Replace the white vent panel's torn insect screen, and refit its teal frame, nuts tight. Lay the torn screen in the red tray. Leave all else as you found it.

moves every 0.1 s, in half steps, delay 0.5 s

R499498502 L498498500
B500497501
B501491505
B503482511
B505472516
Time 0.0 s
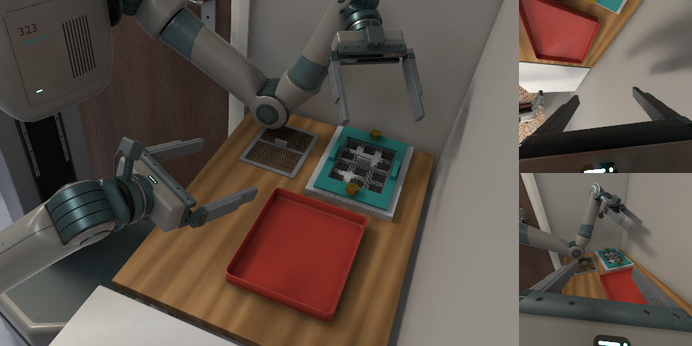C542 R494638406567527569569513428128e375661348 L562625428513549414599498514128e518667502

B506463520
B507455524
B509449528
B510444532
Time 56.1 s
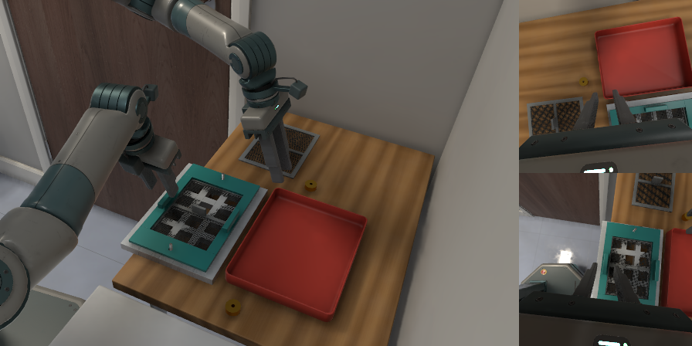C542 R461674429514594532591500460039e426618326 L522672441529595487459500409035e445607512

R504542516
R503538514
R502526510
R501514504
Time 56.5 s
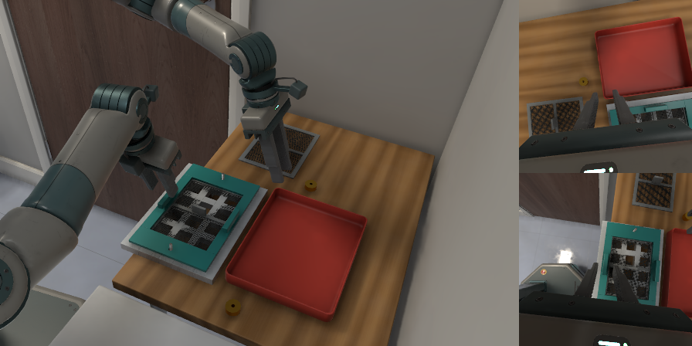C542 R461675429514594532592500460036e426618327 L522672441529595487460500409035e445607512

R498504500
hold
R498498499502498500464
hold
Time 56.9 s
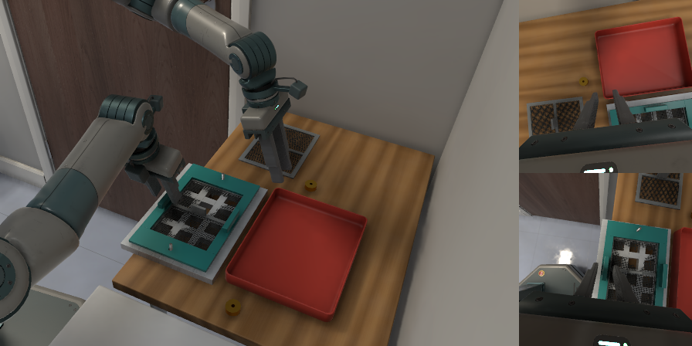C542 R462682432514594532591500460036e424620330 L522672441529595487460500409035e445607512

hold
hold
hold
hold
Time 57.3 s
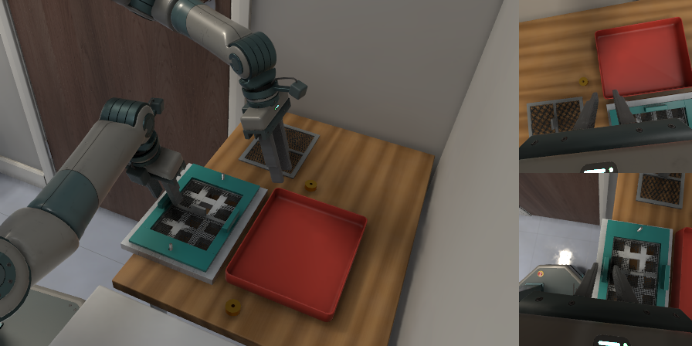C542 R462683432514594532592500460028e424620330 L522672441529595487460500409035e445607512

R498486499
R498472499
R498450499
R494438493
R482444463
R467458428 L493496498
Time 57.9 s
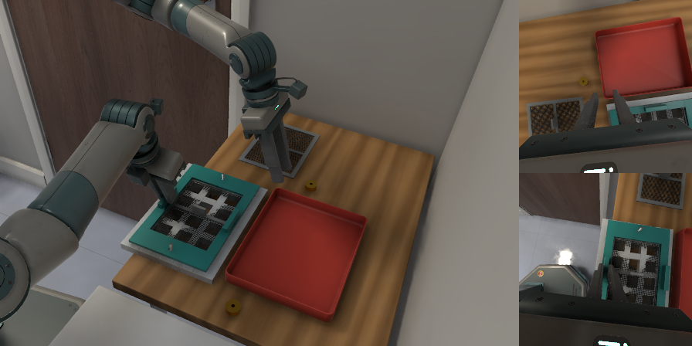C542 R462683432513594533592501461011e424620330 L522672441529595487460500409035e445607512

R455476396 L477496491
R446486380 L454494483
R443494374 L423494474
R443496372498500500500 L399494468500498500497
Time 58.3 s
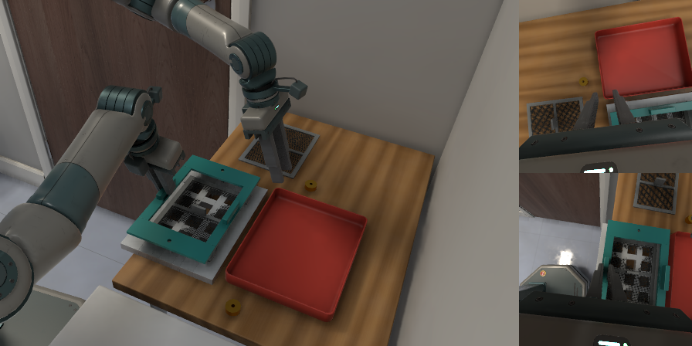C542 R461674431514593533592500460011e426617327 L522672441529595487460500409035e445607512

R443496372 L385494463
R443496372 L381494462e476514510
R443498372 L380494460
R444498376 L382496460
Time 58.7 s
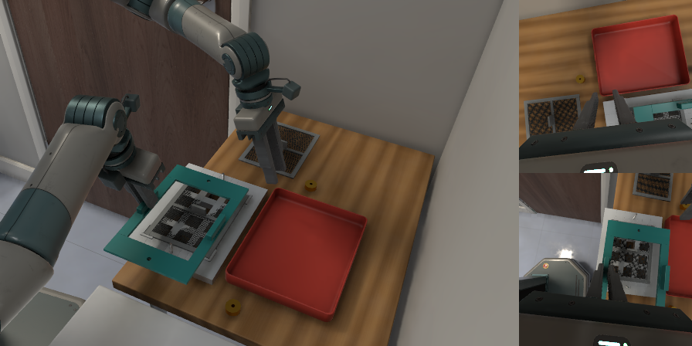C542 R453671411514593533592500460011e421618307 L515672439529595487460500409035e443607514

R450498395 L386502459500500502500
R461496419 L397512462
R477498452 L431518472
R490498478 L467520486
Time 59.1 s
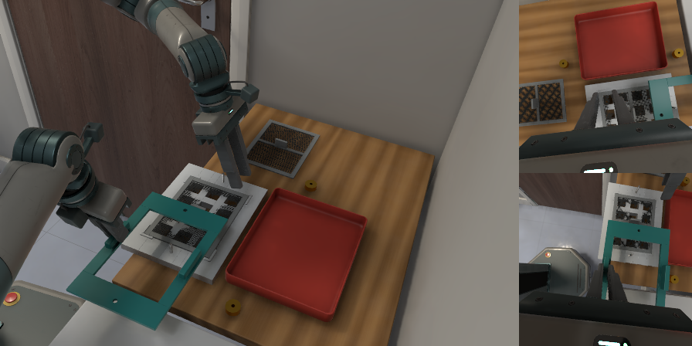C542 R444670389514593533592500460011e410617286 L495671432529595488460500408032e437610517

L490516494
hold
hold
hold
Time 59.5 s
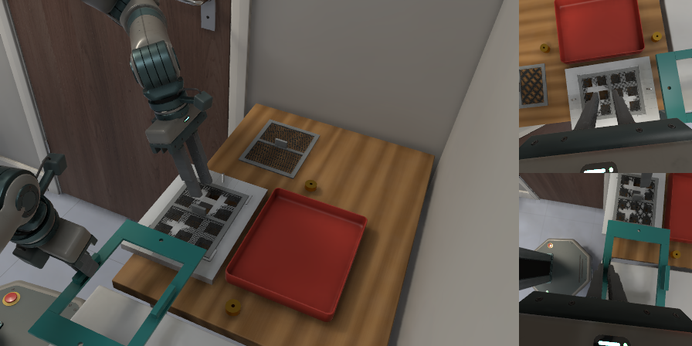C542 R436670373514594533592500460011e400613271 L478672426529595488461500408032e433616515

L501508498500500500496
L505520495
L511536493
L512542491
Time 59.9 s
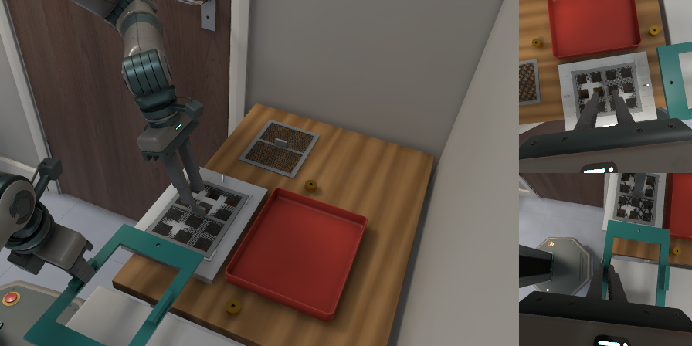C542 R436670373513594532592501460011e400613271 L477675425528595488461500408032e432617514

L511538493
L507528494
hold
hold
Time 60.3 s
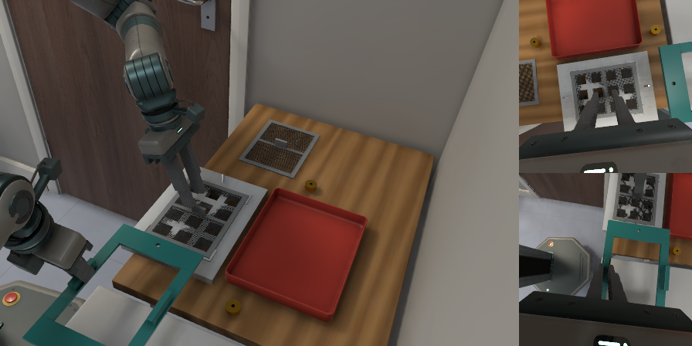C542 R436670372514594532592500460011e400613271 L478678425528595488461500408032e432618513

hold
L498500499500500498472
hold
hold
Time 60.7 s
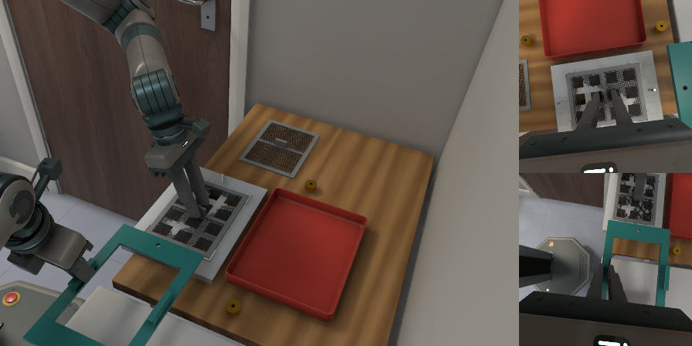C542 R436670372514594532592500460011e400613271 L480684424528595488461500408028e431620512

hold
hold
hold
L498484500
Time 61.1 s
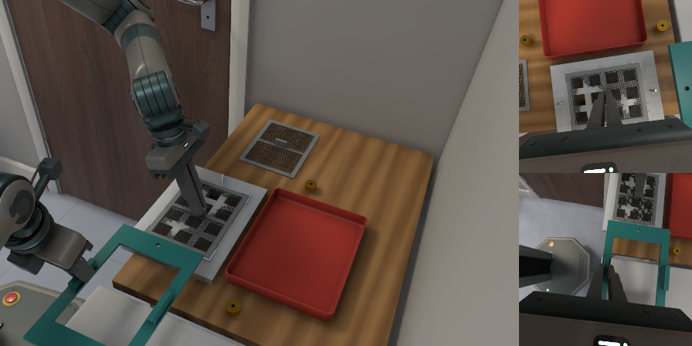C542 R436670373514594532592500460011e400613271 L480684424529595488461500408005e431620512

L498468500
L500444498500500500500
L505432497
L534436487
L565454479
L593474470
L607488466e557490442
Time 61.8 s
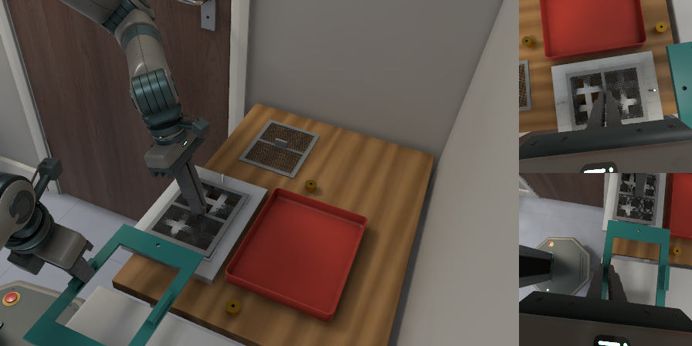C542 R436670373514594532592500460011e400613271 L480681424529595487461500408005e432619512

L612496463e558490438
L614498462
L614500462
L612500463
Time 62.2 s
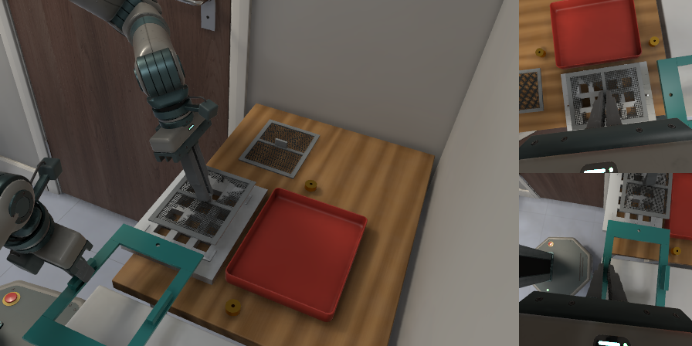C542 R436670373514594532592500460011e400613271 L487671421528595488460500408005e439617507

L611506465
L601512468
L571520478
L538524488
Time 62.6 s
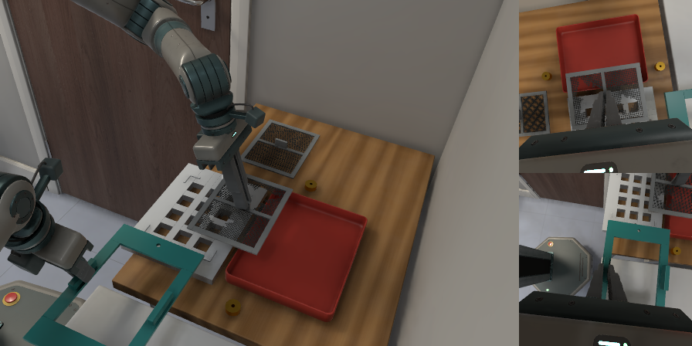C542 R436670372514594532592500460011e400613271 L507671415528595488461500408005e449615496

L514518497
L502508500500502498500
hold
L498500500
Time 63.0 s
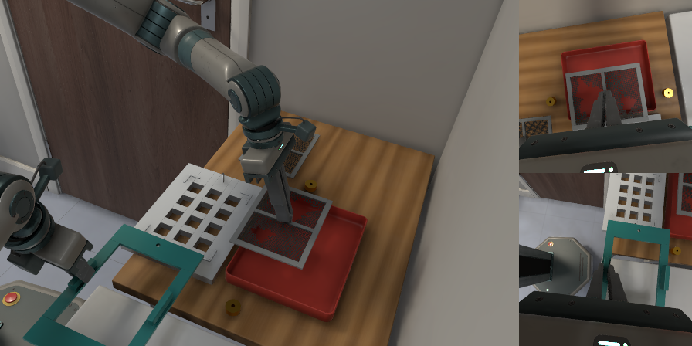C542 R436670372514594532592500460011e400613271 L526673409528595488461499408005e457614484

hold
L498500499
L498508499
L496520501
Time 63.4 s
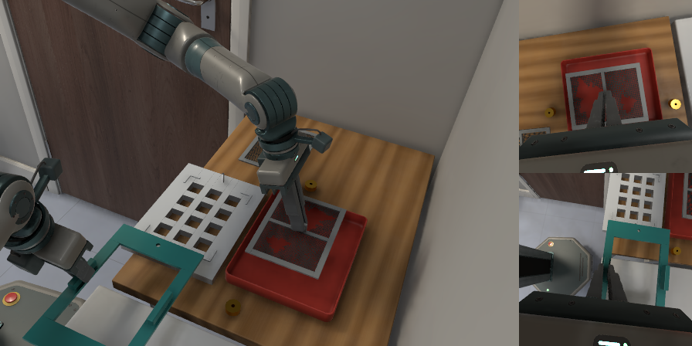C542 R436670373514594532592500460011e400613271 L530676408529595487460500408005e457614483

L496534501
L498542500
L498540499
L498532500
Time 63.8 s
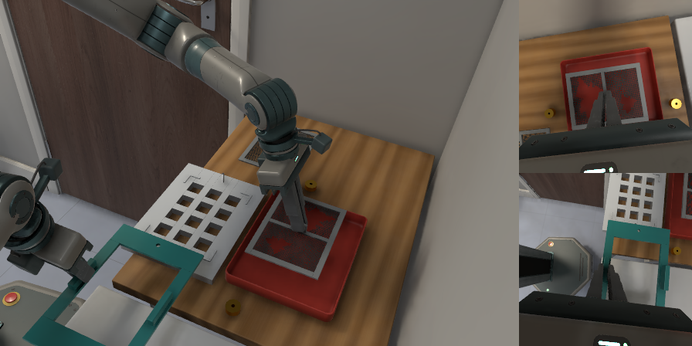C542 R436670372514594532592500460011e400613271 L530676408528595487460500408005e457614483

L498520499
L498514500500502500525
hold
L498502500
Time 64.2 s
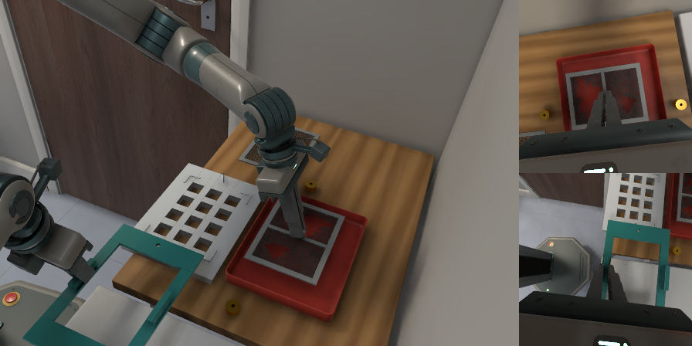C542 R436670372514594532592500460011e400613271 L530683408528595487460500408005e455617481

hold
hold
hold
L498480499
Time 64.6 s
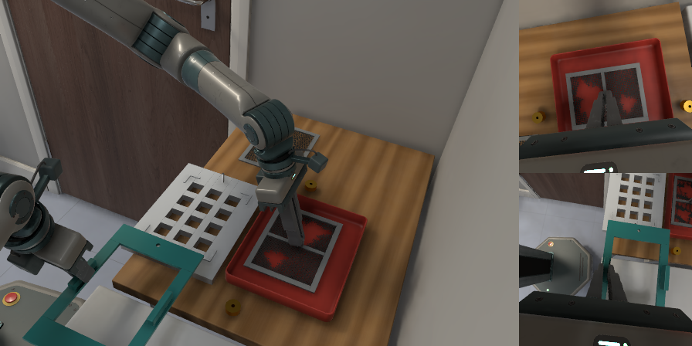C542 R436670372514594532592500460011e400613271 L530687408528595487459500409030e455618481

L497460503
L497436519
L494428541
L491442577500500498500e494468572
L487468602e478470590
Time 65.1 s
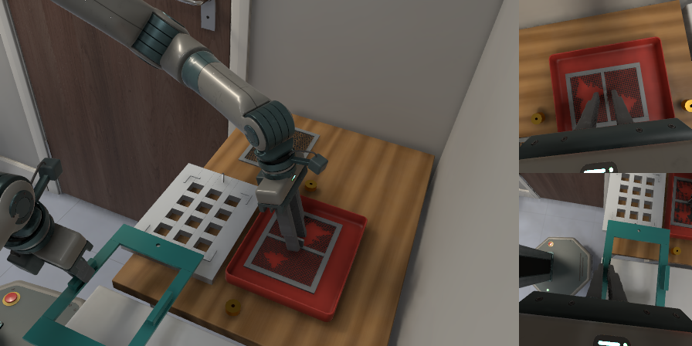C542 R436670372514594532592500460011e400613271 L530687408528595487459500409030e455618481

L486488621500500498500
L485496626
L483498626500500498500
L482498624500502498503
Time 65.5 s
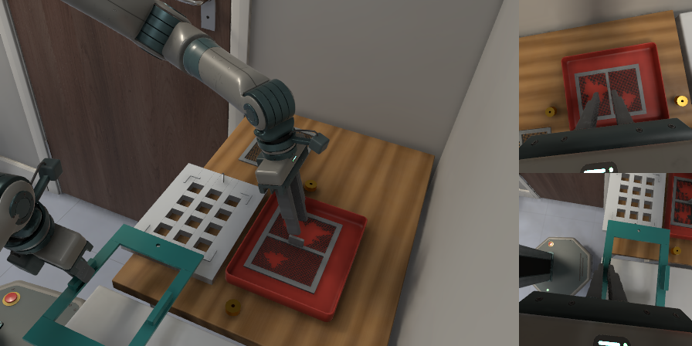C542 R436670372514594533592501460011e400613271 L529676414529595487459500409030e455614488

L485498626
L485496626
L485496626500500498500
L482496624
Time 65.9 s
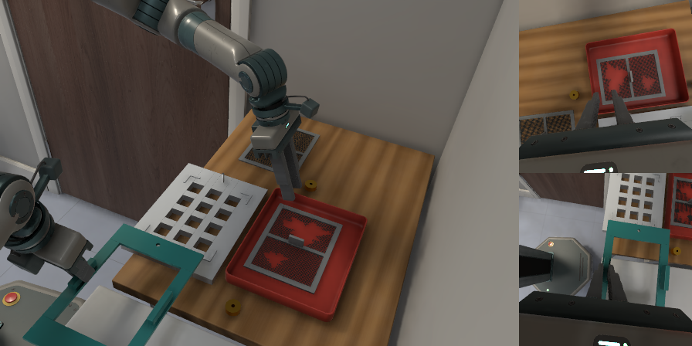C542 R436670373514594532592500460011e399613271 L526675436530595487459500409030e448609507

L482498624500500498500
L484498624500500498500
L489504618
L492510605500500498500
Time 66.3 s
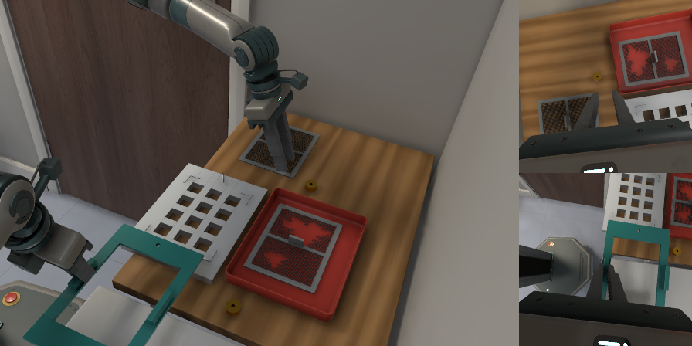C542 R436670373514594532592500460011e399613271 L524675458531594486458500409033e439602522

L497518571
L501520535
L501514510
hold
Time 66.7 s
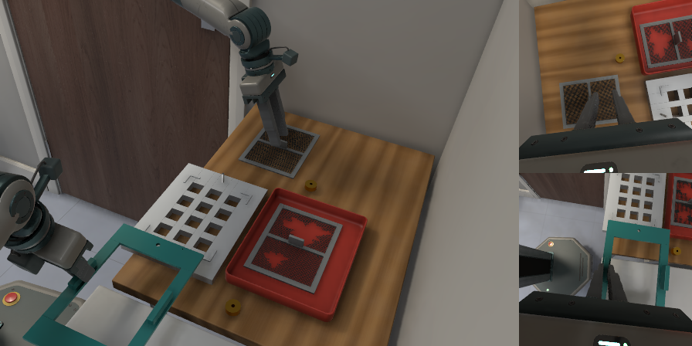C542 R436670373514594532592500460011e399613271 L522675480532594486458500409033e430593534

L498500500
hold
hold
L501508496500500500495
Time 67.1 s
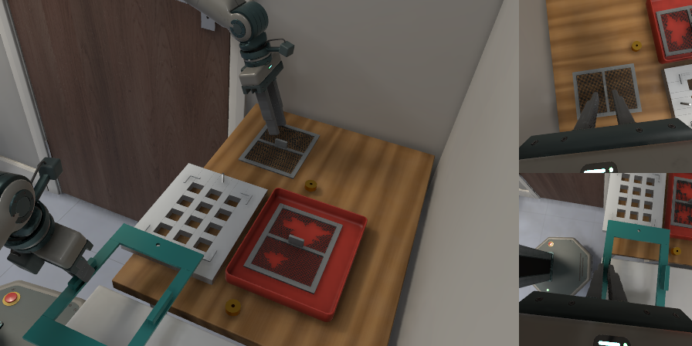C542 R436670373514594532592500460011e399613271 L522678489532594485458500409033e428591537

L505518495
L510534491
L512540491
L510538491
L509526494
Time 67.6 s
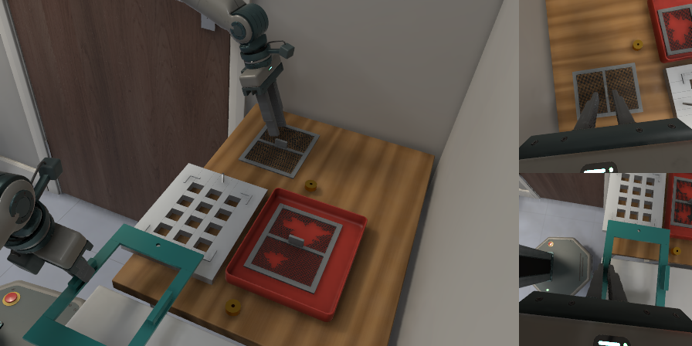C542 R436670373514594532592500460011e399613271 L522679490532594485458500409028e428591537

hold
hold
L498498499
L498498499500500498472
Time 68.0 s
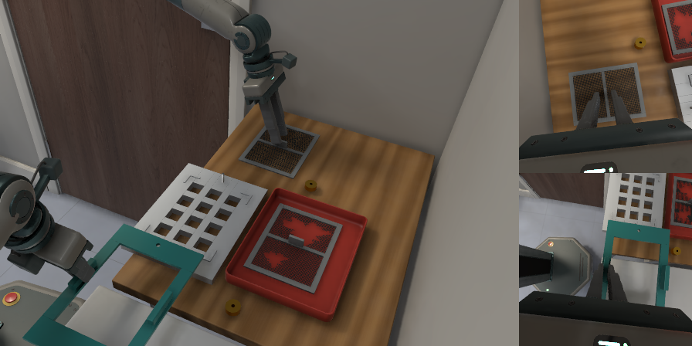C542 R436670373514594532592500460011e399613271 L524686488532594485458500409028e429596533

hold
hold
hold
hold
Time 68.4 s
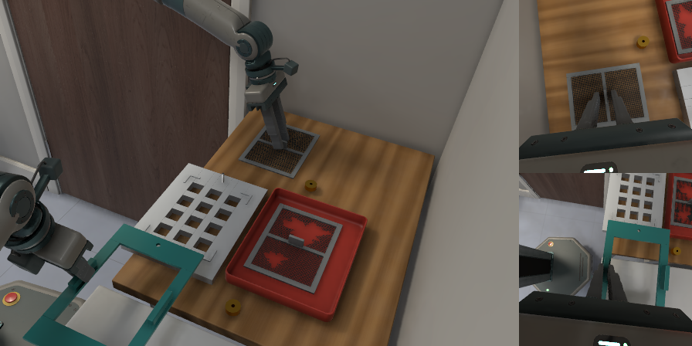C542 R436670373514594532592500460011e399613271 L525688488532594485458500409028e430598532

hold
L498480499
L498458499e507476511
L498428499
L494412493
L475418467
L456434439
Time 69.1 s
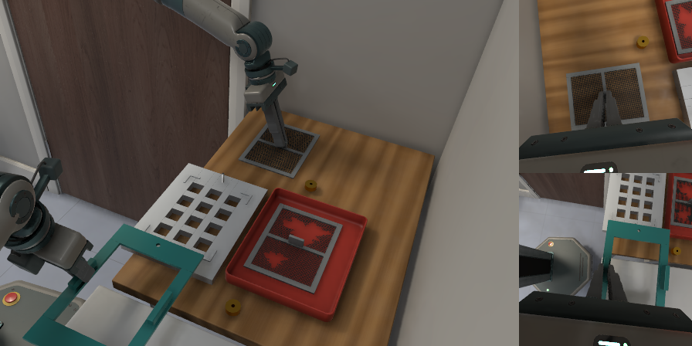C542 R436670373514594532592500460011e399613271 L525688488532593485458500409005e429597532

L436462413
L426480397
L420494388499500502500
L417498385
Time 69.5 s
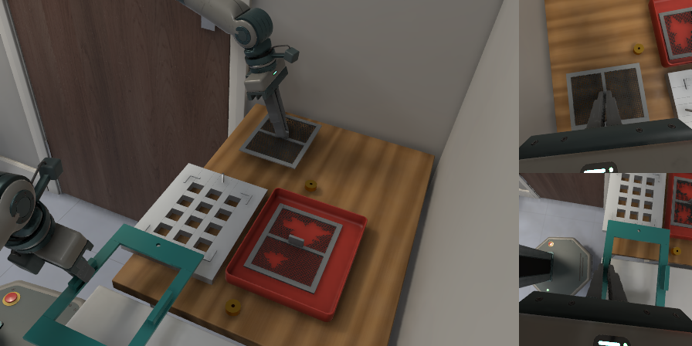C542 R436670373513594532592500460011e399613271 L524676487533593485458500409005e429590536

L417498387500498502500
L417498385500498500500
L419498386
L419498386
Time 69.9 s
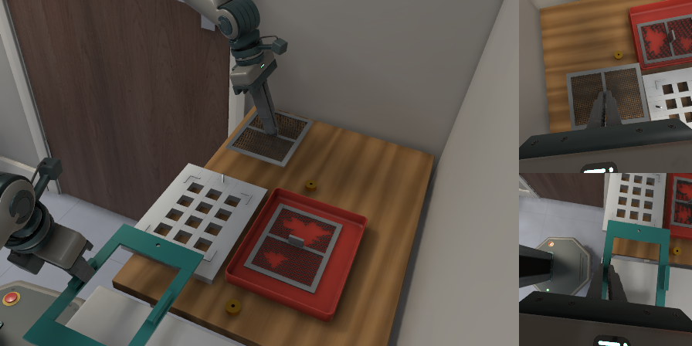C542 R436670373514594532592500460011e399613271 L514670472533593486458501409005e428591536

L419498386
L420500390500498500500
L429510400
L442522418
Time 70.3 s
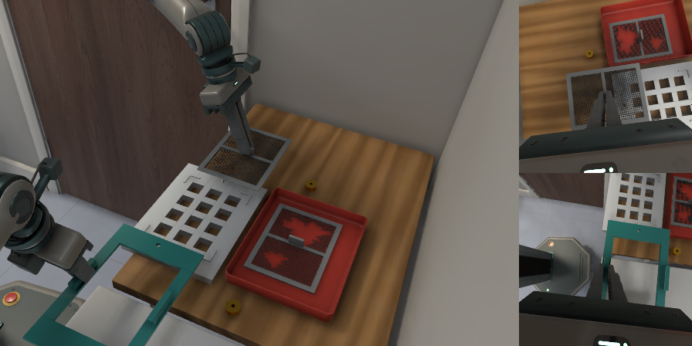C542 R436670373513594532592500460011e400613271 L500670452532594486460500409005e430600530

L462528450
L479524476e499518482
L492516494
hold
